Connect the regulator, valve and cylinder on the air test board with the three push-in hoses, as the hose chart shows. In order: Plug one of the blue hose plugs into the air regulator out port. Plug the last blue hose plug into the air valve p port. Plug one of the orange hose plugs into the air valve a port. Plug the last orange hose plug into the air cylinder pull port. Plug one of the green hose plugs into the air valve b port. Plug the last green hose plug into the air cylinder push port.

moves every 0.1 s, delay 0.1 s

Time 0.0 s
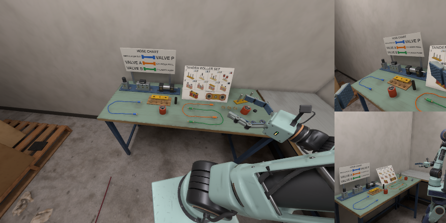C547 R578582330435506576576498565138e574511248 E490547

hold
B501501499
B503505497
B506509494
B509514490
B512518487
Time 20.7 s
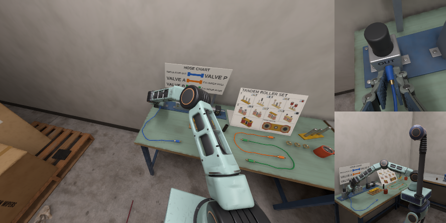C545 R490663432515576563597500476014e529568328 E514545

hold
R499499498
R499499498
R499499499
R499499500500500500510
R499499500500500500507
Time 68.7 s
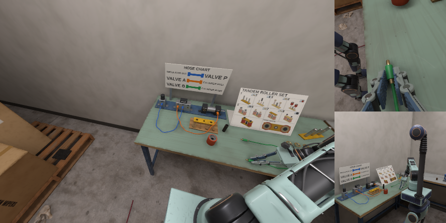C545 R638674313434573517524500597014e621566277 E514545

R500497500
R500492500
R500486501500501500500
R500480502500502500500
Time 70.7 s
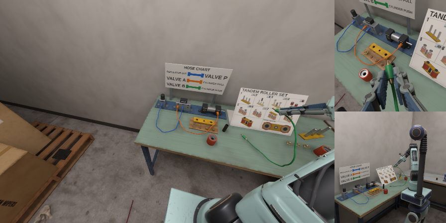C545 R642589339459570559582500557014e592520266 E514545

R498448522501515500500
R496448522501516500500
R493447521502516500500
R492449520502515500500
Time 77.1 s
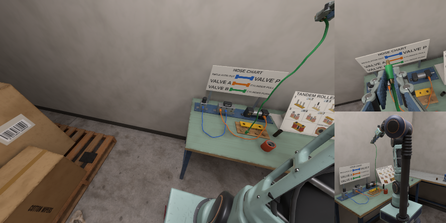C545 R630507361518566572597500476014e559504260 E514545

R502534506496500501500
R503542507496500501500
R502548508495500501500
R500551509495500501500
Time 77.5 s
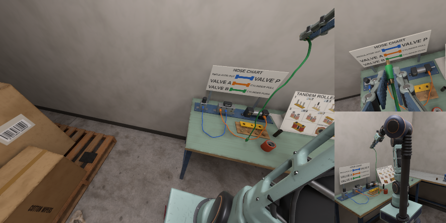C545 R631523363517570569597500476014e558504259 E514545

R497551511496500501500
R494552511497501501500
R489551511
R485550512499500500500
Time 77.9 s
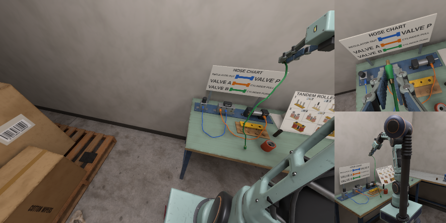C545 R629546368516574565597500476014e557504260 E514545

R482548513
R480548513500500500500
R478548514
R477548514501500500500
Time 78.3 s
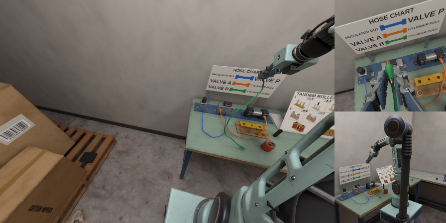C545 R621567374516574565597500476014e555504260 E514545

R478547514501500500500
R479547513501500500500
R482548513501500500500
R489546514
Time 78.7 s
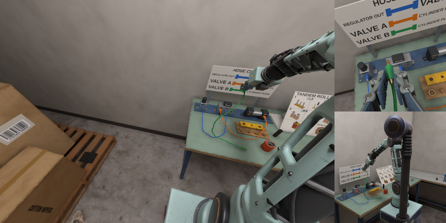C545 R612588380517573566597500476014e555505264 E514545

R497546513
R504546513e527513521
R513546513
R521544512
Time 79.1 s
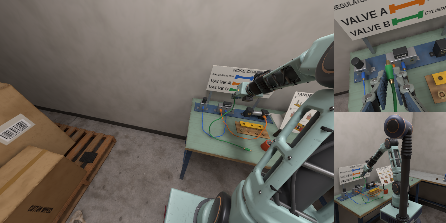C545 R611608386517573566597500475014e562509273 E514545

R525543512
R529543512
R530543512
R529542513500500500500
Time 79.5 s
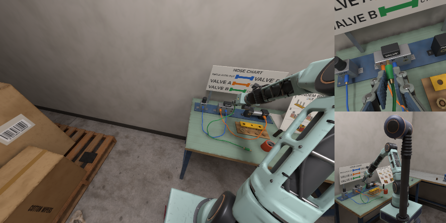C545 R622628391517573566597500475014e580519282 E514545

R525540512
R522540510
R517536509
R513534507
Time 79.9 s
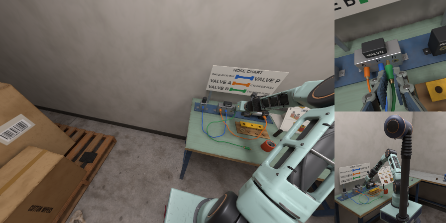C545 R633646396517573566597500475014e595534288 E514545

R507531506
R504527505
R502520504
R501517503
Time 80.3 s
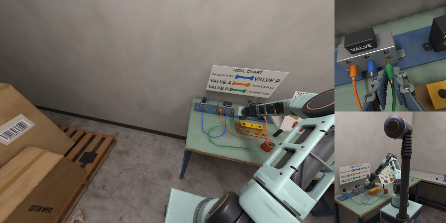C545 R636658398517573566597500475014e604546290 E514545

R500511502
R500506501
R500503500
hold
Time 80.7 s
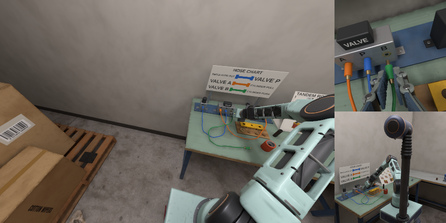C545 R636663399517573566597500475014e607551291 E514545

hold
hold
R500499502
R501499504
R502499504
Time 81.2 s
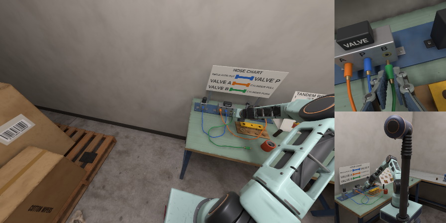C545 R636663400517573566597500475014e607552291 E514545

R502498504500500499500
R502498505
R502500506
R501501506
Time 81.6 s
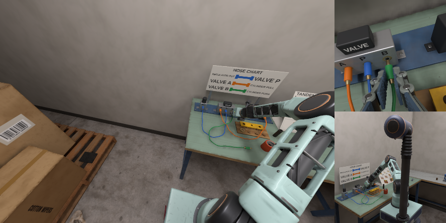C545 R637662402517573566597500475014e605552293 E514545

R501500507
R502499508
R501499510501500500500
R501498514
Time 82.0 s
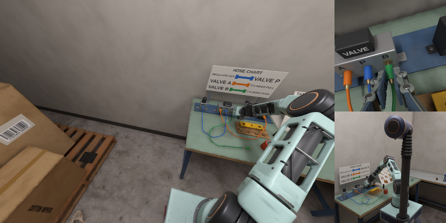C545 R637662404517573566597500475014e603552297 E514545

R501497516502499499500
R501496517
R501496519503500499500
R501495521504500499500
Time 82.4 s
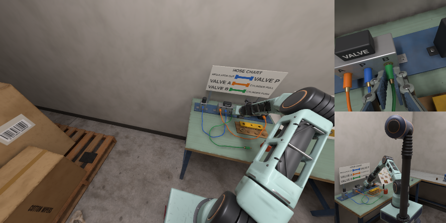C545 R638662406516574565597500475014e600552301 E514545

R501495521
R502494522503499499500
R501494521502499499500
R501495521
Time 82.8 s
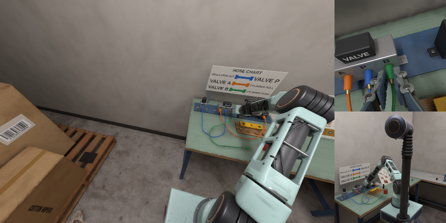C545 R638662407516575564597500475014e598552303 E514545

R500497520506500498500
R500499519508499498500
R500499518508499499500
R500499513505499499500
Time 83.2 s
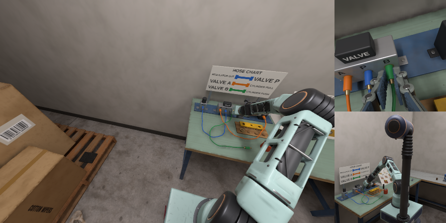C545 R638662408518572567597500475014e601554301 E514545

R500499508501499500500
R500499503499499500500
R500499499498500500500
R500499498
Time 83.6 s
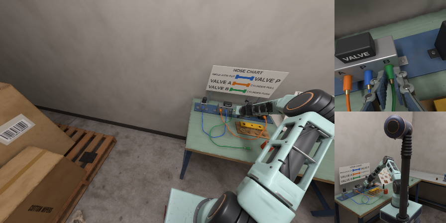C545 R638662406517573566597499475014e602553298 E514545

R500499497
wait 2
R500499498
R501499498500500500504
R501499499
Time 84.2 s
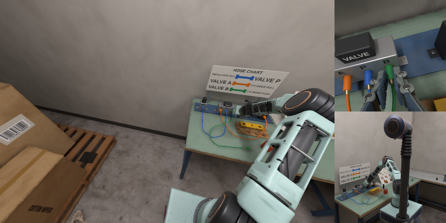C545 R638662406517573566597500475014e601553299 E514545

R501499499500500500510
R501499500500500500508
hold
hold
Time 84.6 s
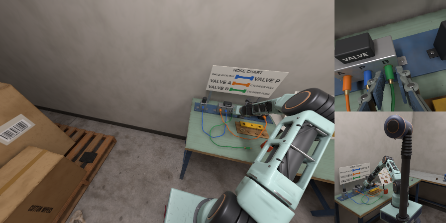C545 R638662406517573566597500475024e601553299 E514545

R500500500499500500507
R501499499
R500496498
R499490495
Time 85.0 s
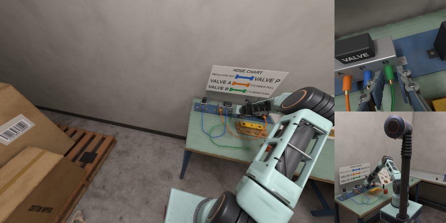C545 R638662406517574565597499476030e600552300 E514545

R498484493
R497479490500501500500
R496477485500503500509
R495479478500508500500
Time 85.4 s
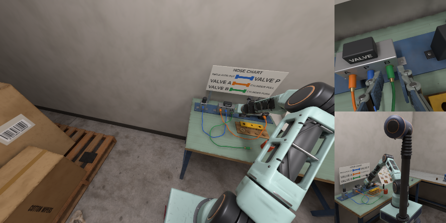C545 R637656403517574565597499475029e598546297 E514545

R493485472500513500517
R491494466500519500500e498479480
R490501461500524500503e496483485
R489505457500527500500e492486492
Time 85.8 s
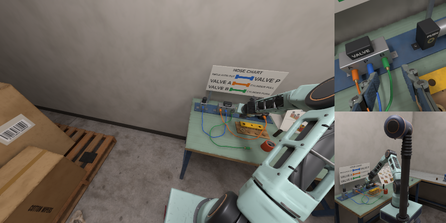C545 R635649392530573561590499457046e597536288 E514545

R489506454500528500500
R488507454500529500500
R488507454499529500500
R488507454499529500500
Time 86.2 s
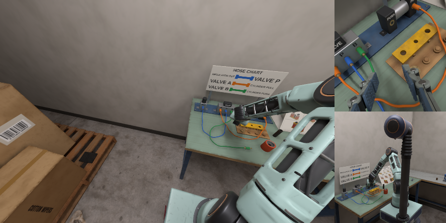C545 R630651372552573546566501425050e593531286 E514545

R489507454499529500500
R488508454499530500500e491503511
R488507456499529500500e494505511
R489506461499525500500e496505510
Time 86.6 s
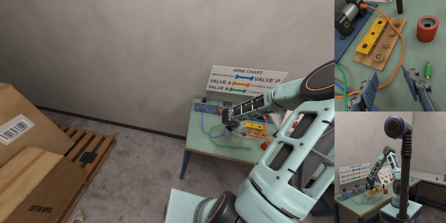C545 R624653352566573520529501404050e588529290 E514545

R491505469499520500500
R494505478499515500500
R496503487499509500500
R498501494500505500500
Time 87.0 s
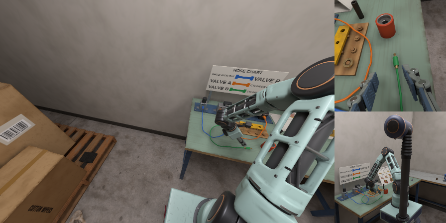C545 R620655338569573499499500400050e586531293 E514545

hold
hold
hold
R503503500500500500497
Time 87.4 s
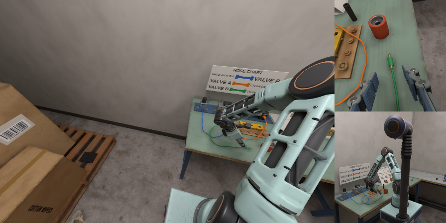C545 R620656337569573496494500400050e586531294 E514545

R507506499500500500493
R513511499
R517515500500500500493
R520519500500501500500
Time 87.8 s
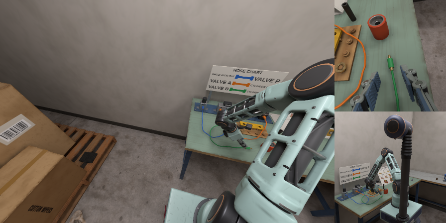C545 R623658336569573496494500400043e588533294 E514545

R522523500500501500496
R521523499e516520505
R516520499
R511516499500500500500
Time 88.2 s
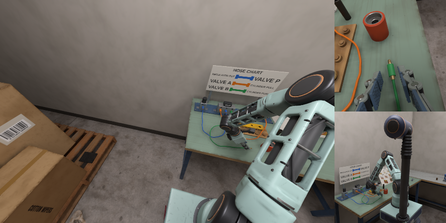C545 R632668336569573495493500400033e594541297 E514545

R507513500
R503508500
R501504500
hold
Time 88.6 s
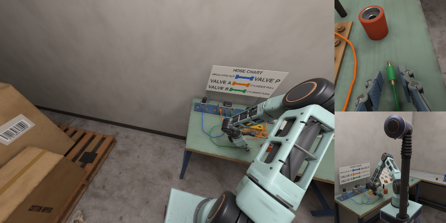C545 R636673336569572495493500400033e596545298 E514545

hold
hold
R501503499499500500467
hold
hold
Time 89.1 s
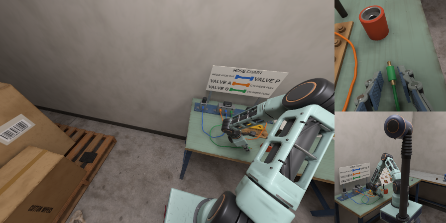C545 R636673336569572495493500400032e596546299 E514545

R500503498
hold
hold
hold
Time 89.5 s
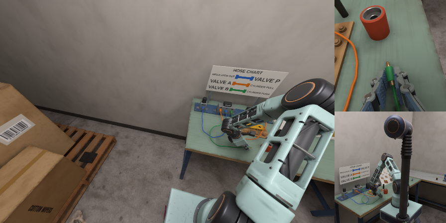C545 R636673337569572495493500400015e596546299 E514545

hold
R499498497
R500493498
R502484500500499501500
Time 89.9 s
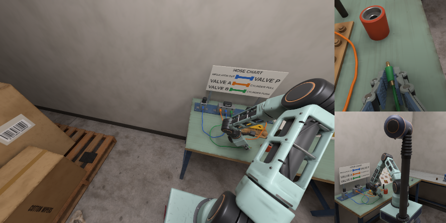C545 R636673336569572495493499400014e596545299 E514545

R504477502500496500500
R509470505500491500500e496475479
R514466508500487500500e497472473
R521466512500482500500
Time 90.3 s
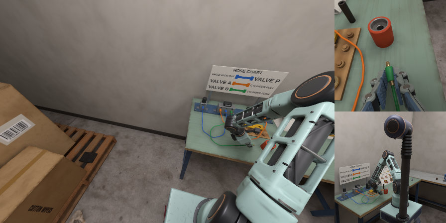C545 R637666337569572498498499400014e594538293 E514545

R525469517500477500500
R527477523501474501500
R527482528501473501500
R526488532500472500500
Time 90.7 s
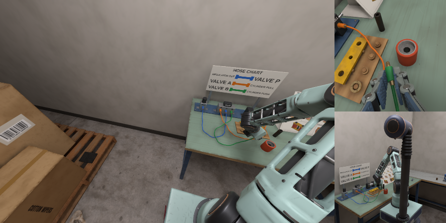C545 R648651345565573521532499405014e594527281 E514545

R525492537500472500500
R523496541501472500500
R522498542501472500500
R521499544501472500500
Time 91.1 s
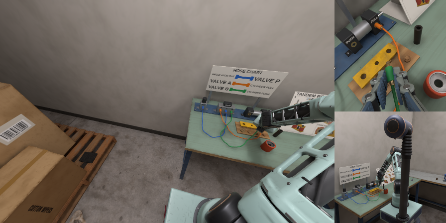C545 R659647360551573545567499426014e599529276 E514545

R518499545501473501500
R515502542501475500500
R511507537501479500500
R508513530501484500500e514533516
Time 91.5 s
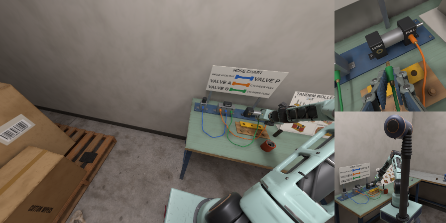C545 R667647378529573561591500458014e606539280 E514545

R506518522501489500500e509530516
R504523515e509527511
R502526509501498500500
R501524505
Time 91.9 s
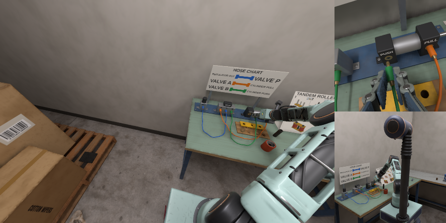C545 R670654387517573566597500474014e610552286 E514545

R501519504
R500513503
R499508502
R499505500
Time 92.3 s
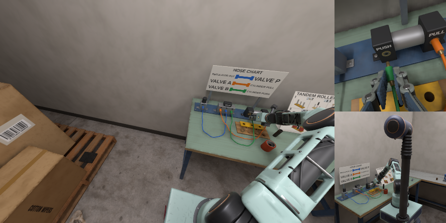C545 R670662389517573567597500475014e613559288 E514545

hold
hold
hold
R501498504
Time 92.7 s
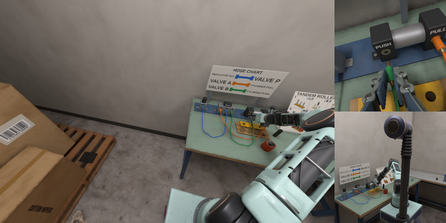C545 R670663389517573566597500475014e614560288 E514545

R503498507500500499500
R503498509
R503498508501500500500
R502498507501500500500
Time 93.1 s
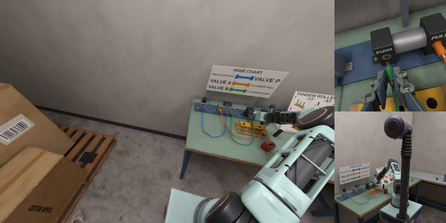C545 R671663392517573567597500475014e613561290 E514545

R502500506
R502500506
R501500507
R500499509
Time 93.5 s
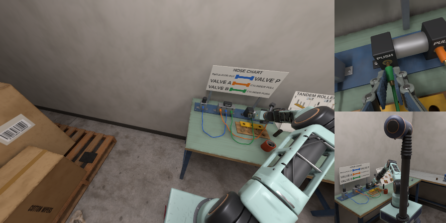C545 R672662395517572567597500475014e612563292 E514545

R500499511
R500498514502500499500
R499497515
R499496518
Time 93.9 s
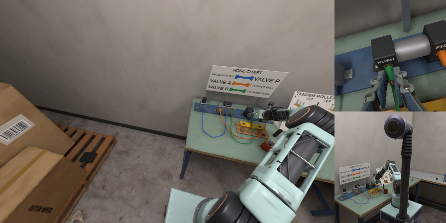C545 R672662398518572567597499475014e611565296 E514545

R499496521503500499500
R498495520
R499494521
R499493522503499500500
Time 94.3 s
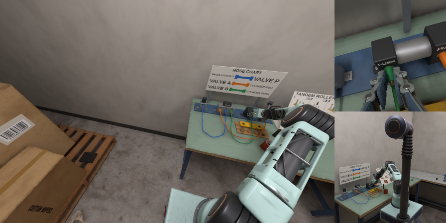C545 R672663400518573566597499474014e609566299 E514545

R499491523502499500500
R499492524504499499500
R498494523507500498500
R498496521509500498500
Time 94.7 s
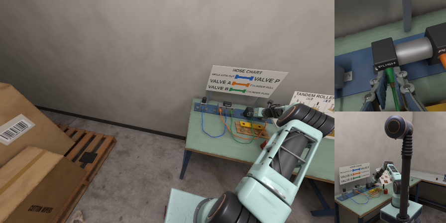C545 R673662400518574564597499474015e608567301 E514545

R497498518509499499500
R498498514506499500500
R499498508502499500500
R499499501499499501500
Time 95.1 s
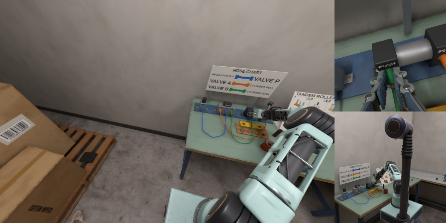C545 R673663400519571568597499474014e611567296 E514545

R500499495498499501500
R500499494
R500500494
R499500494499500500500
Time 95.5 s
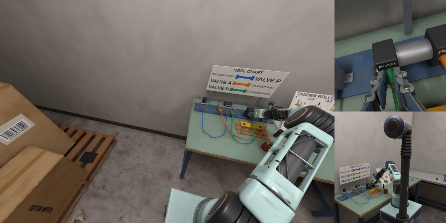C545 R673662398518572567597499475014e610566295 E514545

hold
hold
R500500494
R501500495
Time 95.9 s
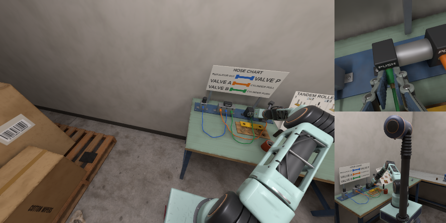C545 R673662399518572567597499475014e610566295 E514545

R501500496
R502500498499500501510
R502500498499500501507
R502499500499500500513
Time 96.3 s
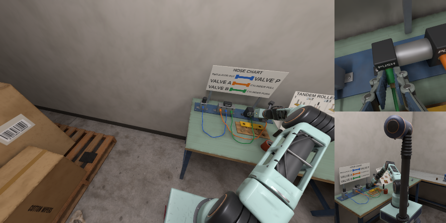C545 R673662399517572567597500475020e610567297 E514545

R500499501
R499497499500501500509
R499492497
R499486494500500500500
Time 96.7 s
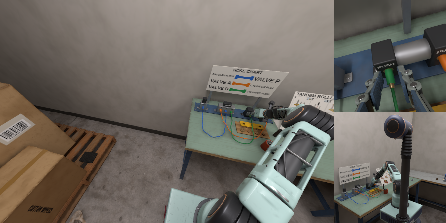C545 R673661399517573566597500474031e609566297 E514545

R497479491
R495475489
R490471485
R484471482499500500508e492463481
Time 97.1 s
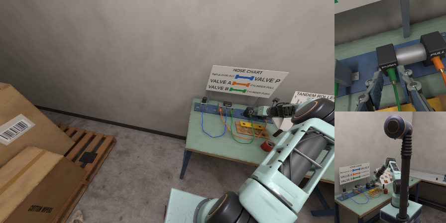C545 R671652395518573567597500475031e608557294 E514545

R477470479
R470470476499500501511
R466472475
R465474475498499501504
